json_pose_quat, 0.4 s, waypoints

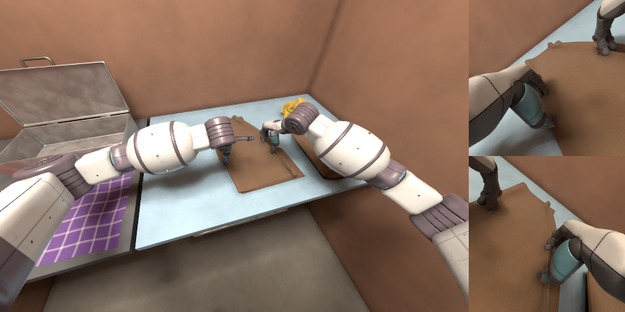R 756 -134 874, 1 0 -100, 93 38 1, 58, tips 22 19 153, 30 97 155, 6 97 155. L 688 72 874, 1 0 -100, -97 -25 -1, 58, tips 21 -19 153, 30 -97 155, 6 -97 155. Base. Head 3 49. Camera 208 4 1406, 66 3 -75, 5 -100 0
{"right": {"position": [0.756, -0.134, 0.874], "rotation": [0.005, 0.558, 0.830, 0.002], "gripper": 0.058, "thumb": [0.022, 0.019, 0.153], "index": [0.030, 0.097, 0.155], "middle": [0.006, 0.097, 0.155]}, "left": {"position": [0.688, 0.072, 0.874], "rotation": [0.001, -0.792, 0.610, -0.005], "gripper": 0.058, "thumb": [0.021, -0.019, 0.153], "index": [0.030, -0.097, 0.155], "middle": [0.006, -0.097, 0.155]}, "base": [0.000, 0.000, 0.000], "head": [0.048, 0.851]}

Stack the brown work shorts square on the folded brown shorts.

{"right": {"position": [0.756, -0.134, 0.869], "gripper": 0.054, "thumb": [0.021, 0.023, 0.153], "index": [0.030, 0.095, 0.155], "middle": [0.006, 0.095, 0.155]}, "left": {"position": [0.688, 0.072, 0.868], "gripper": 0.054, "thumb": [0.022, -0.022, 0.153], "index": [0.030, -0.095, 0.155], "middle": [0.006, -0.096, 0.155]}}
